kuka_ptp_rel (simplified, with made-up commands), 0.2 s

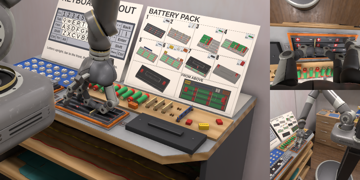R joints 17 49 31 118 -55 27 -46, 507 110 28, 0 10 -99, 2 99 10, 0, tips 0 -12 158, 30 98 174, 0 8 160, -30 98 175. Torso joints 828. Base. Camera -289 -550 589, 76 49 -43, 55 -83 2

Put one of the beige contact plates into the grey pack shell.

PTP_REL {A1 0.05, A2 0.01, A3 0.01, A4 0.01, A5 0.00, A6 -0.02, A7 -0.03}
SET_thumb({thumb_x 0.0, thumb_y -2.3, thumb_z 1.2})
SET_middle({middle_x 0.0, middle_y 4.1, middle_z 2.2})
